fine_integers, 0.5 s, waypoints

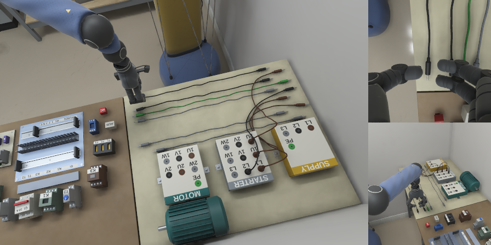R 656 -392 50, 2 3 -100, 98 -17 2, 23, tips 0 -23 158, 15 22 160, -15 22 160. Camera 1202 -291 846, -40 4 -92, 31 95 -9
65602,-39220,4971,-23953,-20136,-621,2259,0,-2322,15845,1517,2189,16018,-1517,2185,16024

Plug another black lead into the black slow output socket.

65006,-39592,3533,-23953,-20372,-183,2298,0,-2357,15888,1517,2183,16026,-1517,2212,16041
